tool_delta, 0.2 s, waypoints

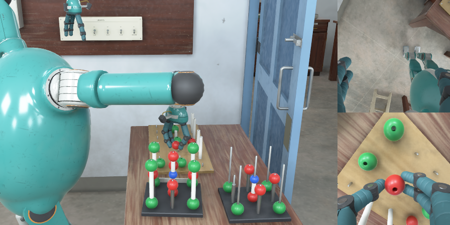R 31 594 1310, 0 100 0, -75 0 66, 23, tips 0 -21 145, 12 19 147, -12 20 146. L -396 268 1716, 0 100 0, 61 0 -79, 126, tips 0 75 145, 12 -74 147, -12 -74 147. Base. Camera 657, 0 34 94, 100 -1 0

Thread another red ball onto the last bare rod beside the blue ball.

R506480450500500500485t500508497i500494498m500493498 L500500500 B500500500
